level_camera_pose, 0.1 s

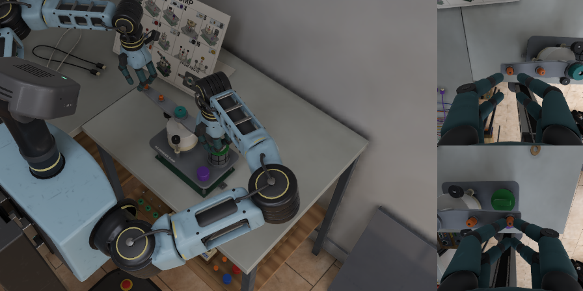R -17 1013 750, -1 100 5, 73 4 -68, 7, tips 18 -11 131, 19 12 130, -19 6 131, -19 -5 131. L -225 973 943, 0 100 0, 75 0 -66, 20, tips 19 19 131, 19 -18 131, -19 -18 131, -19 18 131. Base. Camera 1230, 0 81 59, 100 0 0
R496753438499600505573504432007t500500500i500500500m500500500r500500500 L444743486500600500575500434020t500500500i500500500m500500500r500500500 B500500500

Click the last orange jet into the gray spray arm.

R496755437498600505573505432000t500513495i499478489m500481490r500520489 L444743486500600500575500434021t500499500r500499500
